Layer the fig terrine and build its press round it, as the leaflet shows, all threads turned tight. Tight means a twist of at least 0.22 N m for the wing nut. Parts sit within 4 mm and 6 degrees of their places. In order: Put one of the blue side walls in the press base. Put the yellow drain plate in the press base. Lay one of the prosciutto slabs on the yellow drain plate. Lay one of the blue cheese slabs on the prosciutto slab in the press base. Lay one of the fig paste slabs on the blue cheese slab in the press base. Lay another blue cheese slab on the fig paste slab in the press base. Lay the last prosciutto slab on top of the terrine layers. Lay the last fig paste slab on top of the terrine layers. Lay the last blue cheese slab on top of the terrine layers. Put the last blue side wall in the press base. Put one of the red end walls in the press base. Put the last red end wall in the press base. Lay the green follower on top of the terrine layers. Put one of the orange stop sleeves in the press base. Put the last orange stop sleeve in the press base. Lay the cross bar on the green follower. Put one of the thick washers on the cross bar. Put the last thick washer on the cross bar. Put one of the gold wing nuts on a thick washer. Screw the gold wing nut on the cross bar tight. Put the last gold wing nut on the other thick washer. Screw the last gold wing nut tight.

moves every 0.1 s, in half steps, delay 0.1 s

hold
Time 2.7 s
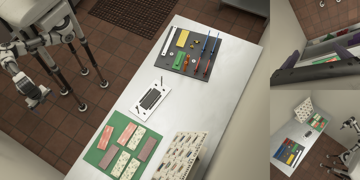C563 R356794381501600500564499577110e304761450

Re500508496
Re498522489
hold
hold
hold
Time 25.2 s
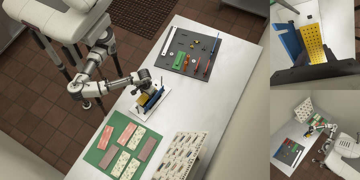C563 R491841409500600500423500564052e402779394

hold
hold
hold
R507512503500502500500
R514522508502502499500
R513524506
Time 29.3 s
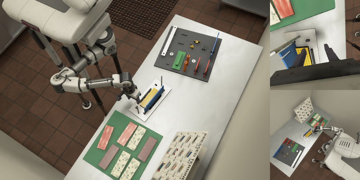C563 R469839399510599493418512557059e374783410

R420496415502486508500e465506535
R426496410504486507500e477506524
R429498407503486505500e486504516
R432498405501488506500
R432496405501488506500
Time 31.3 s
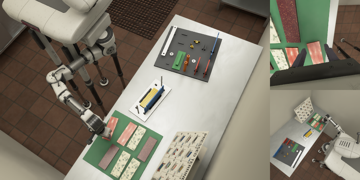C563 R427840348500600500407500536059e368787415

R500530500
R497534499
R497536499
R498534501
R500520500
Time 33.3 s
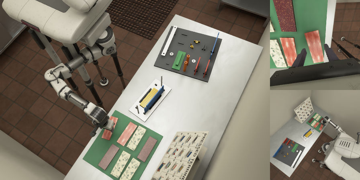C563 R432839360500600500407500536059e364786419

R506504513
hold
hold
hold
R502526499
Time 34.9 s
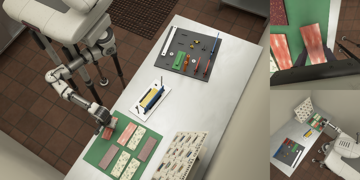C563 R433850363500600500407500536051e363791419

hold
Re499510498
Re502526496
hold
R500500500
R499486498
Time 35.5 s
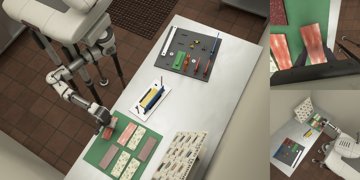C563 R434850363500600500407500536052e363794419

R499476503500502500500e499512498
R507470531500504500500e494510506
R519472566500506500500e486500516
R523478591500510500500
R525484602500512500500
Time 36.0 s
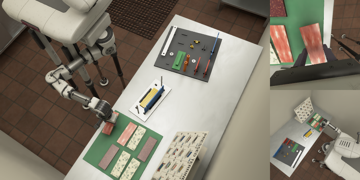C563 R437843374500600500408500540052e361795422

R529490604500512500500e485520518
R533490604500512500500e495524508
R546490598502514499500
R562490589502514499500
R579492571502514499500e546438448
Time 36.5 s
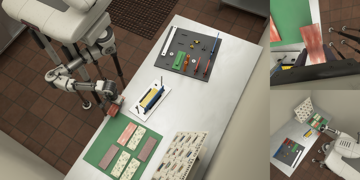C563 R446841397500600499413501549052e360798424

R592494554502514499500e566428431
R602494536500512500500
R609494520502512499500
R607496509502512499500
R602498505502512499500
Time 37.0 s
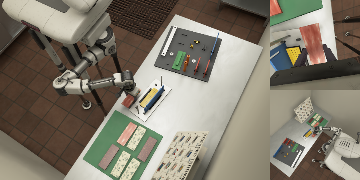C563 R473839408499600500420499560052e384786401

R588500505499510498500
R570502504499508498500e573490467
R549504503e548492480
R532508502e532498487
R517506501
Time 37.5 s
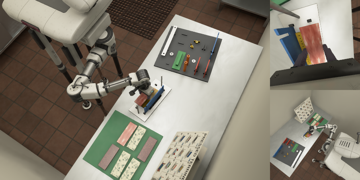C563 R489840409500600500424500565052e400784393

hold
hold
hold
hold
R509512504502500499500
R516522507
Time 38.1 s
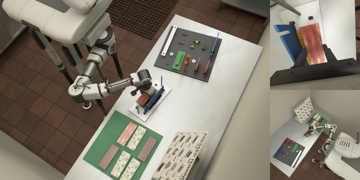C563 R491841409500600500424500564052e403785392

R513524506502500499500
R506518501500500500504
R500510500
R500504500499500498500
R502500499496500493500
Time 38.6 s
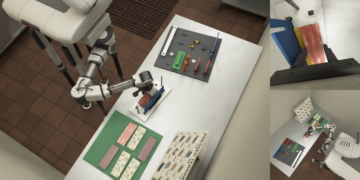C563 R493845410500600501423500564056e405787391

R503498498490500487500
R502494496483500480500
R504494495480500475500e461498517
R504494495482502478500
R503496498486500485500
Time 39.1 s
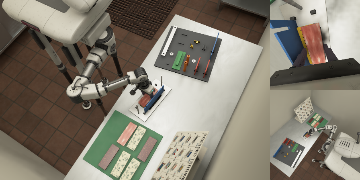C563 R494844409516598488425519563056e398788394

R502498499493500493500
hold
hold
R500500500500500500474
hold
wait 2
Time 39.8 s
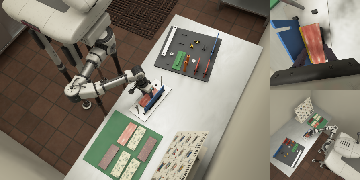C563 R494844409520597484426526563052e395788395

hold
hold
hold
hold
R496490505
R488480503500500500526
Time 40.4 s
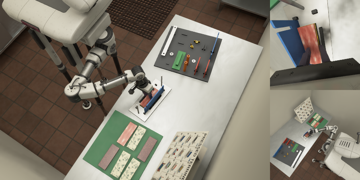C563 R494843409520597484426526563030e395788395

R461476486501498502500
R432480469503498505500
R412486456504496507500
R406492450504496507500e406508565
R409496443504496507500e418506565
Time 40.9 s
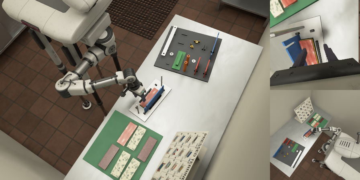C563 R477839401517598487424522561056e377789406

R414498436504496507500e437508558
R428500425503496505500e458510542
R439500413501496506500e474508526
R453498404502496508500e498498504
R464498400504496507500e510496489
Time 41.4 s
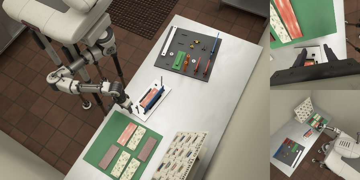C563 R460838383513599490421517559056e366790416

R474498396504494507500e523494476
R480498395502494508500e532492468
R486500393502496508500e539492464
R491498393504496507500e548492459
R494496391503496505500e552492459
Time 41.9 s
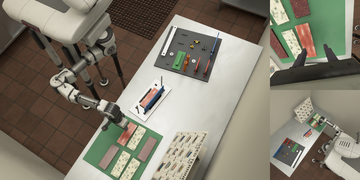C563 R453838356508600495418509556056e373789410

R497498392501496506500
R500500392501496506500
R500498392501496506500
R497500396503496505500e580490458
R500502404503496505500
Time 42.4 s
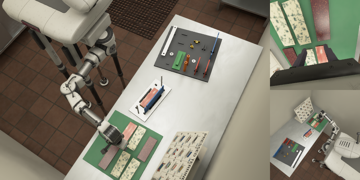C563 R451838328503600499415503553056e389788398

R499502418500496504500
R500506434
R500508453499500503500
R501508471
R503506486
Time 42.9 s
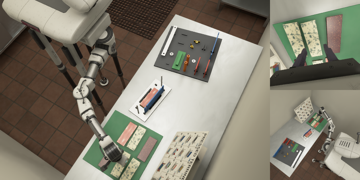C563 R450839311500600501414500551056e407788390

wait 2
R500500500
hold
R502510503
R503520505
R505530509
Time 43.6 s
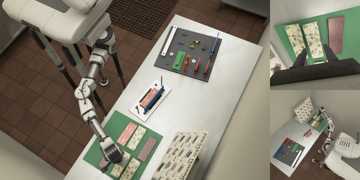C563 R451841311500600500414500551056e409789390

R505534509
R503532505
R501522502
hold
hold
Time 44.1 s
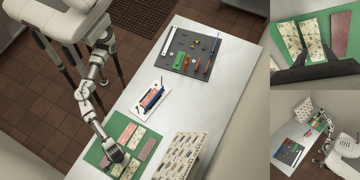C563 R452848312500600500414500551056e407793390

R500500500
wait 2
R500504500
R500508500e500494500
R500510500e498500501
R500508500e498502501
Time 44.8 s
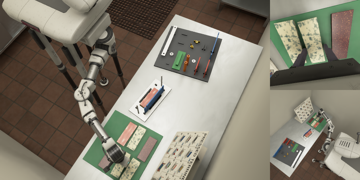C563 R452849312500600500414500551056e407793390

hold
hold
hold
R500500500500498500494
hold
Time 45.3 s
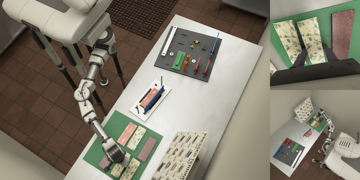C563 R452850312500600500414500551056e407793390

hold
hold
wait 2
R500486500
R503472505
R521454530500502500500
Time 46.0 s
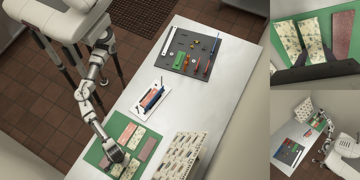C563 R452849312500600500414500550051e407792390

R538446559500504500500
R550440577500504500500e468470513
R554444584500504500500e474468511
R558446587500506500500e481464512
R558448587500506500500
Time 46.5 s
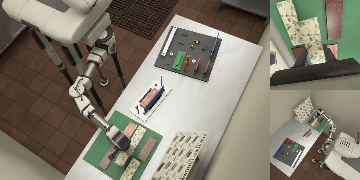C563 R463835328500600500415500553051e400784393

R556448590
R554450591502504499500e499470506
R551452595502506499500
R548454597500506500500
R546460601500504500500e505472504
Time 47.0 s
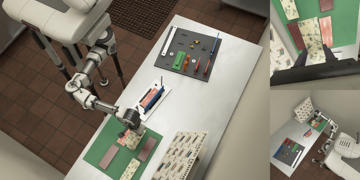C563 R476823349500600499418500557051e399778395

R541464604502504499500e503472505
R535466607502504499500e503474505
R531468608502506499500e506472506
R526474611e506474506
R522478613500504500500e506474506
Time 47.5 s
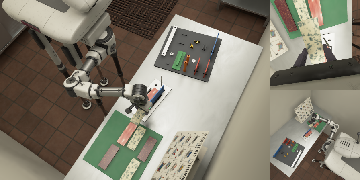C563 R487813379500600499420501561051e400770397

R519484615500504500500e512476504
R518494613503506501500e515476502
R514526604503506501500e515490498
R510556585502504499500e515506493
R505584551502502499500e504528488
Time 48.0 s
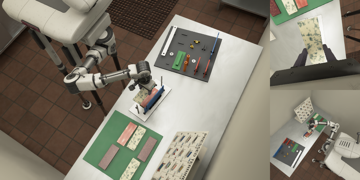C563 R491812405500600499423500564051e403766397

R499596517e497540488
R496590498e494540490
R496574490
R496550490
R498532492
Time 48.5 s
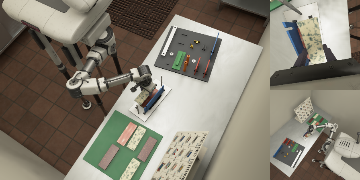C563 R491834410500600500423500564051e403774394

R498514497
hold
R500500500
hold
R503502501
R509506506
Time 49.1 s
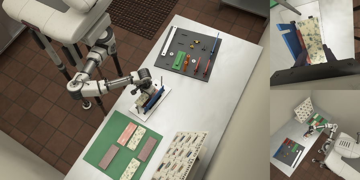C563 R491838409500600500423500564051e402777394

R517512513
R521514515
R519514512
R511514507
R504512502502502499504
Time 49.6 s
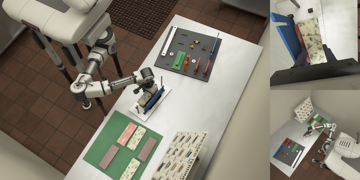C563 R495841412500600500423500564051e407778392

R501508502
R500502500500500500500
hold
R499500498
R492500491e486494504
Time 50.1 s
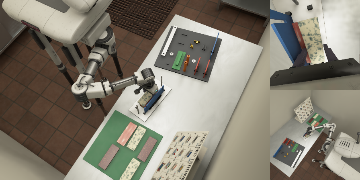C563 R495843412500600500424500565055e408779392

R485500483499500498500
R488498484492500491500
R496498490487500482500
R504496495482500478500
R504494495481500477500
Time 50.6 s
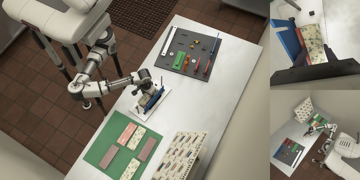C563 R493843409508599494424510564055e400779394

R505496497486500481500
R503498498490500487500
Re493494504
hold
R498500501500500500500
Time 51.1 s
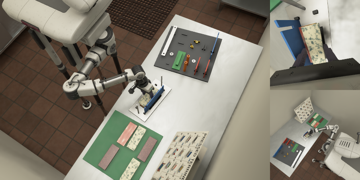C563 R494842409520597484426526562055e395780396

R500498500500500500474
R500500500
R500500500
hold
hold
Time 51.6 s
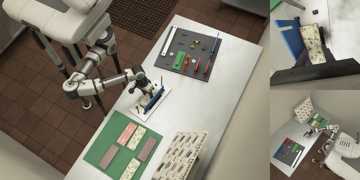C563 R494842409520597484426526563040e395780396

hold
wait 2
R497490502
R486480504500500500530
R456478494501500502500
R427482481502498503500
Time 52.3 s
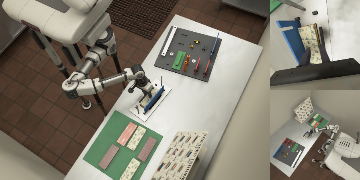C563 R493840409520597484426526562029e394779397

R408490472503498505500
R400496470504498507500e400510571
R400500463504498507500e408512575
R403500454504498507500e423512573
R413502439504498507500e443514561
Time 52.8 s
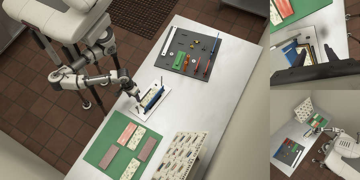C563 R470837402516598487424521562059e371781413

R423502425504498507500e459516544
R436502415504498507500e479512523
R446500409504496507500e494502506
R455500403504496507500e508498490
R460500400504498507500e516498481
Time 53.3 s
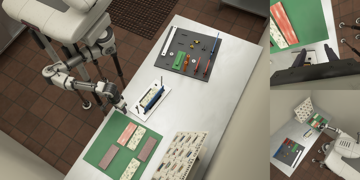C563 R450838380511599492421514560059e362785422

R466500399504498507500e524498471
R472500397501498506500e530500465
R476500395501498506500e538500458
R477500394503498505500e540496459
R478500396503498505500
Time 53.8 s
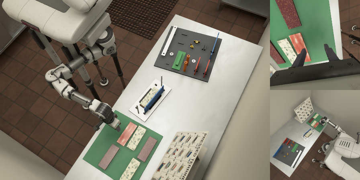C563 R442838357506600495420508559059e368785415

R478500396501498506500
R480500399501498506500
R480502407504496507500e560496456
R484504421
R489506436
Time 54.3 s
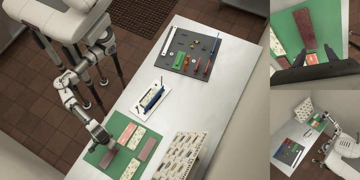C563 R435839331502600500418502557059e381785403

R492508456499500503500
R495508473
R499506487
hold
hold
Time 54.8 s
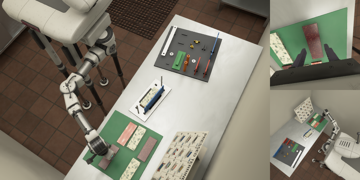C563 R433840320500600501418500557059e389786398

hold
R500508500
R502520499
R502532499
R502536499
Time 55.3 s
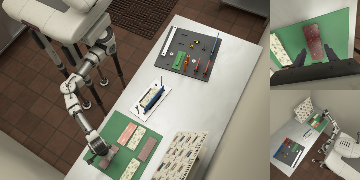C563 R433843320500600500418500557059e389787398

R499536498e498510501
R499532498
R500520500
hold
hold
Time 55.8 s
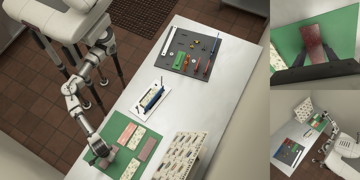C563 R433851320500600500418500557059e389791398

R500498500500500500497
hold
R500500500
hold
R500500500500500500497
hold
R500500500500500500497
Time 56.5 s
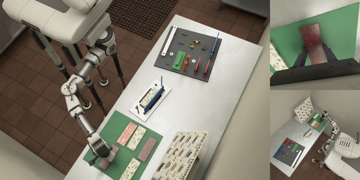C563 R433851320500600500418500557053e389791398

hold
hold
R500500500500500500497
hold
hold
hold
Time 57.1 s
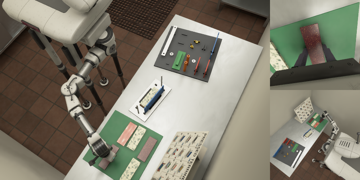C563 R433850320500600500418500557048e389791398

R500500500500500500497
R500500500500500500496
hold
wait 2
Re498512501
Re497530502
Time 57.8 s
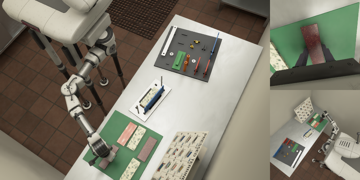C563 R433850320500600500418500557045e389792398

R500500500500500500497e498544501
R499500498500500500496
R499496498500500500509
R500484500
R501470509
